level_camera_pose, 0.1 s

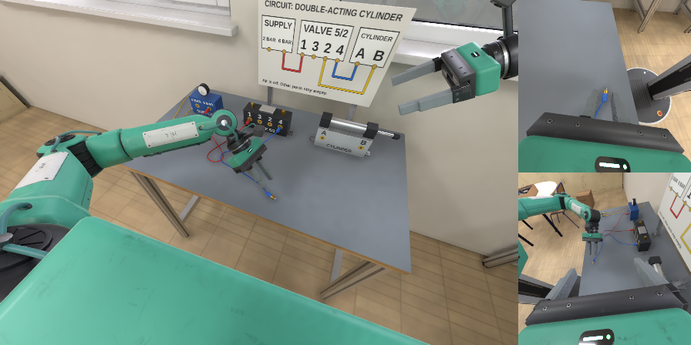R 294 228 389, -80 57 22, 29 4 96, 110. L 21 502 366, 57 71 -41, -59 0 -81, 26. Base. Camera 570, 0 79 62, 100 0 0
R573557347420557522529504596110 L505626342557571459441500419026 B500500500

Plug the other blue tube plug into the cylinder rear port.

R573557347421557522529504596110 L505629340554571455436500423026
